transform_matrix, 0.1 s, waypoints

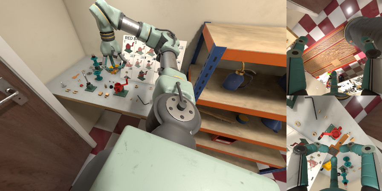R 380 -497 190, 0 0 -100, 95 31 0, 30, tips 0 -24 132, 20 11 132, -19 10 132. L 327 356 243, 0 0 -100, 0 -100 0, 142, tips 0 82 147, 71 -41 147, -71 -41 147. Base. Head -68 46. Camera 53 -90 505, 26 -64 -73, -93 -37 0
right matrix: -0.306 0.952 0.003 0.380 0.952 0.306 0.002 -0.497 0.001 0.003 -1.000 0.190; gripper: 0.030; thumb: 0.000 -0.024 0.132; index: 0.020 0.011 0.132; middle: -0.019 0.010 0.132
left matrix: 1.000 -0.001 0.003 0.327 -0.001 -1.000 0.003 0.356 0.003 -0.003 -1.000 0.243; gripper: 0.142; thumb: 0.000 0.082 0.147; index: 0.071 -0.041 0.147; middle: -0.071 -0.041 0.147
base: 0.000 0.000 0.000
head: -1.192 0.800

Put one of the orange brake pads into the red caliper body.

right matrix: 0.392 0.920 0.002 0.371 0.920 -0.392 0.000 -0.488 0.001 0.002 -1.000 0.175; gripper: 0.014; thumb: 0.000 -0.022 0.131; index: 0.015 0.009 0.129; middle: -0.014 0.008 0.129
left matrix: 1.000 0.000 -0.001 0.328 0.000 -1.000 -0.001 0.356 -0.001 0.001 -1.000 0.244
head: -1.177 0.799
